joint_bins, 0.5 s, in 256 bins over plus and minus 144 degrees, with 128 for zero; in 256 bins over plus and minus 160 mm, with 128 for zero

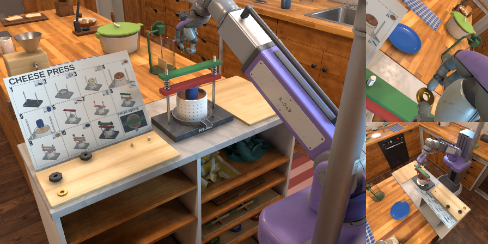R joints -11 125 111 -4 -88 6, 637 117 284, 0 1 -100, 100 7 0, 4, tips 18 29 105, 18 64 105, 7 32 72, -8 29 65, -17 31 58. Torso joints 562. Camera -383 698 698, 76 -42 -50, -50 -87 -3

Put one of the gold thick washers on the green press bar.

137 127 119 129 129 126 0 128 128 128 128 128 128 128 128 128 128 128 128 128 128 128 128
